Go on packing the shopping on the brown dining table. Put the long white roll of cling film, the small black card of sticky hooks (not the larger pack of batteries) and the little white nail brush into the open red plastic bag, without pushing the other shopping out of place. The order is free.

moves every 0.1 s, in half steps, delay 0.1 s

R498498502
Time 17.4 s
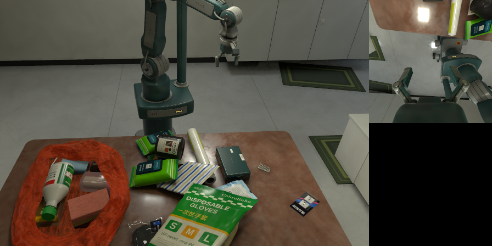C537 R550649543499600500402499478070

R503504492500502500500
R512514480500506500500
R525528460500512500500
R536542443500518500500
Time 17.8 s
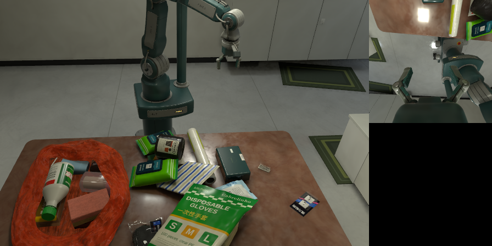C537 R552651540499600500402499481070

R545554431500520500500
R550558424498522498500
R550558422498522498500
R550560422500524498500
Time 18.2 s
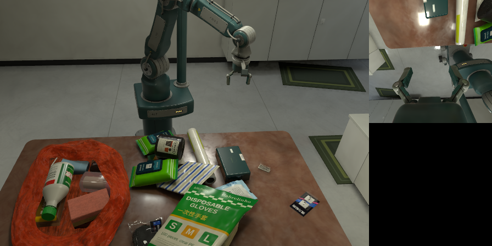C537 R562663525499600500400499497070

R550558424500524498500
R550558424498522500500
R552560424498522500500
R550560424498524498500
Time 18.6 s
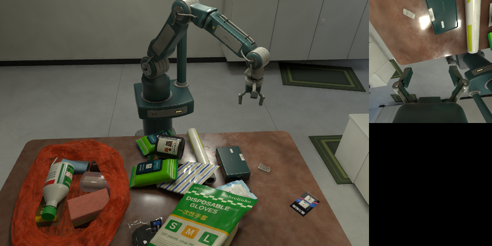C537 R574677508499600501401499513070

R548564425498524498500
R545570431498524498500
R539580442498524500500
R533590451498524500500
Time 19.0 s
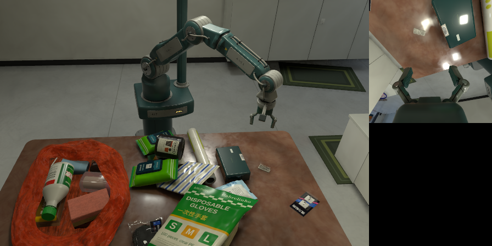C537 R584690494500600501404499529070

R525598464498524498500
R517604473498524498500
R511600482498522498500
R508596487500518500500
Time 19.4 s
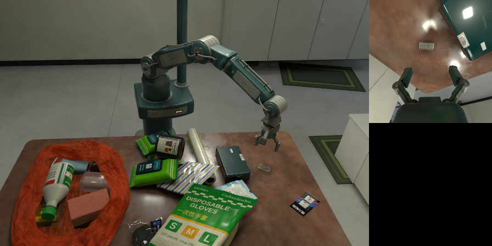C537 R590714484500600500412499547070

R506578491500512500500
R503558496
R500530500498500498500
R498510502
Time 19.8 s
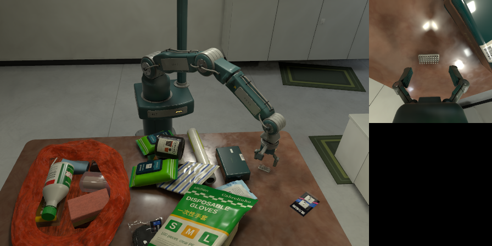C537 R591730483499600501416499554070

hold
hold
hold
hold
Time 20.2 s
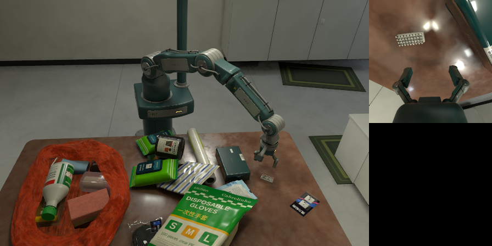C537 R591731483500600500415500553070

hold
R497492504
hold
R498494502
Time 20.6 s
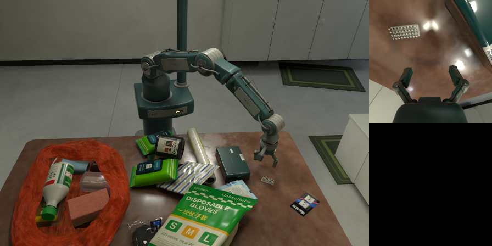C537 R591731483500600500415500553070

hold
hold
R498492489496500501500
R499488473491498505500
R498482453486496508500
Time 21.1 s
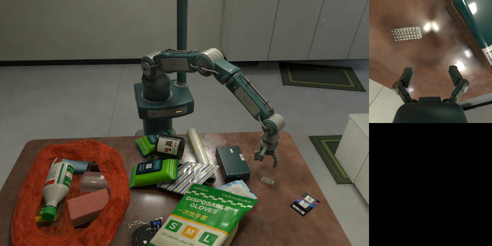C537 R591730481499600498415500553070

R498480441484494511500
R499484437481494513500
R500494445482496511500
R498508463487498506500
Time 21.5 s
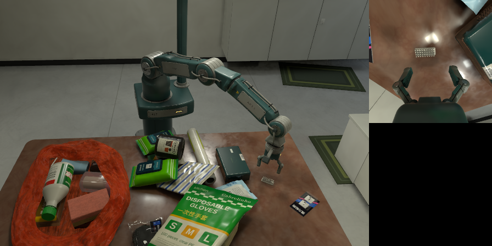C537 R592727468491599486413500550070

R499516484
R499512496
hold
hold
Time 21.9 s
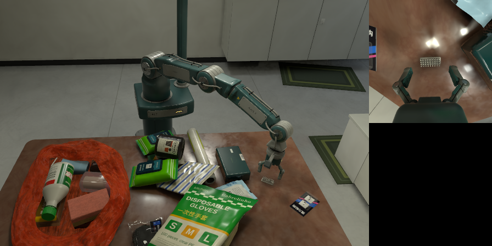C537 R592730464490598482413500549070

R496508499
R496520497
R496528497
R496524499
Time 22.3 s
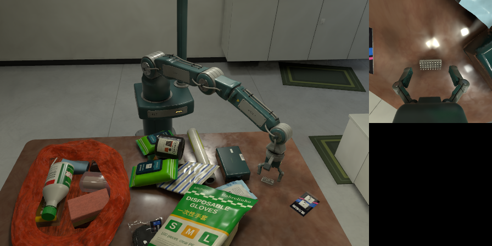C537 R592734464490598482413500549070

R496514501
hold
hold
R500494502500498500478
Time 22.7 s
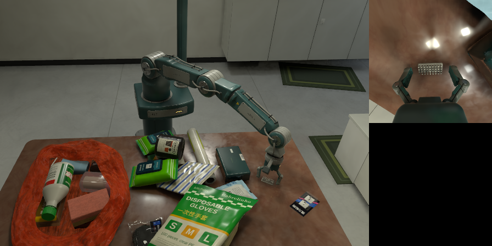C537 R591737464490598482413500549070

hold
R497496504500500500500
hold
R496494501500500500496
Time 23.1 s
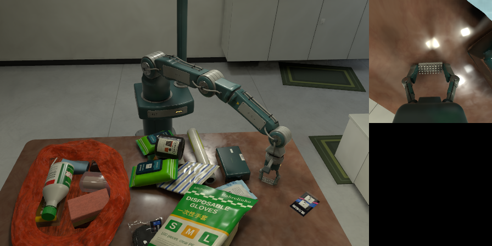C537 R592736464490598482413500549050

R498480502
R498462502
R498438502
R498426502
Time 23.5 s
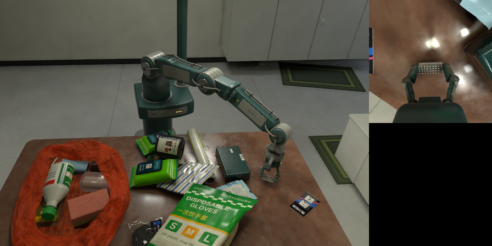C537 R592731464490598482413500549049

R498432502
R498450502
R495474503
R498488502
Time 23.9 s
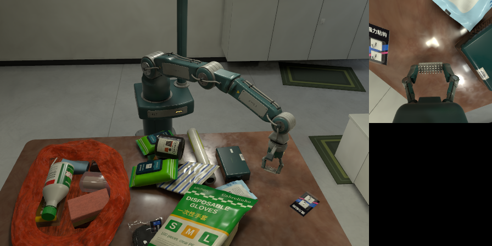C537 R592720464490598482413500549049

hold
hold
R491478503500498500500
R484458501500496500500
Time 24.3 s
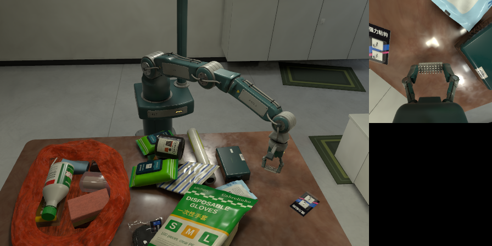C537 R592719464490598482413500549049

R470432497500492500500
R456418496502490500500
R438412493502488498500
R422420490502486498500
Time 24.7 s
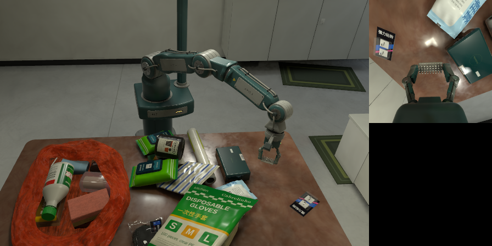C537 R585705463491598482410499543049

R408434490502486500500
R400452489502486500500
R393470487502486500500
R389482486502488500500
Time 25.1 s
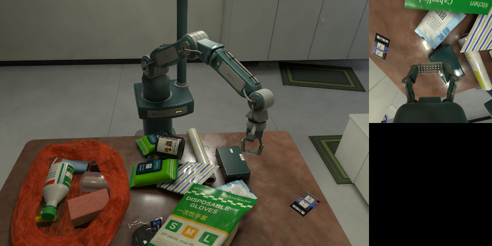C537 R565693460494598483406500533049

R389492486502488500500
R389496486502488500500
R389496486500488500500
R389496486500490500500
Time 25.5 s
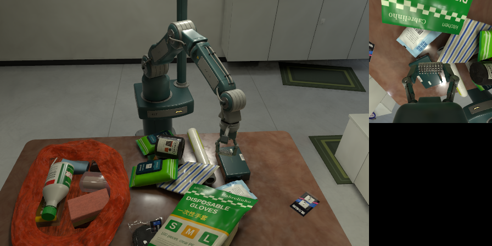C537 R541692457495599484403499524049

R389496486502490500500
R389496486502488500500
R389496486502488500500
R389496486502488500500
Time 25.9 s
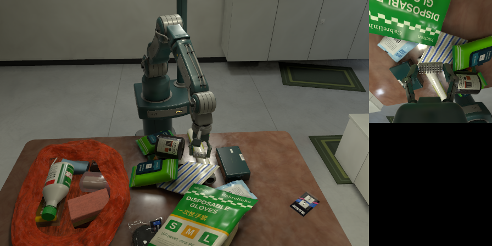C537 R517691453497599484401499515049

R387496484500488500500
R387496486500488502500
R389498486502490502500
R391498487502490500500
